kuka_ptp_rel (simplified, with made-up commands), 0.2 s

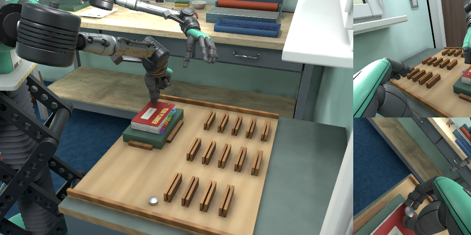R joints 90 42 -110 101 110 -35 -43, 428 -33 86, 0 3 -100, 7 100 3, 17, tips 15 31 124, 24 62 125, 6 64 125, -10 41 61, -21 40 55. L joints 62 39 -67 57 141 -60 -64, 573 128 137, -14 -61 -78, -55 71 -45, 96, tips 15 12 123, 21 -106 124, 4 -106 125, -13 -107 122, -28 -104 102. Torso joints 324. Base. Camera 446 -974 580, 5 86 -52, 100 -6 0

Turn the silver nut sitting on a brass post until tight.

R: PTP_REL {A1 5.90, A2 0.10, A3 -7.23, A4 5.20, A5 -13.39, A6 7.89, A7 23.68}
R: GRIP(0.6)
R: SET_thumb({thumb_x 1.1, thumb_y 4.5, thumb_z -1.6})
R: SET_index({index_x -0.2, index_y -0.9, index_z -0.2})
R: SET_middle({middle_x 0.0, middle_y -2.5, middle_z -0.9})
R: SET_ring({ring_x 0.0, ring_y 0.4, ring_z -1.4})
R: SET_little({little_x -0.3, little_y 1.0, little_z -1.4})
L: PTP_REL {A1 0.08, A2 0.19, A3 -0.01, A4 0.36, A5 -0.03, A6 0.12, A7 0.20}
SET_torso({t1 -1.0})
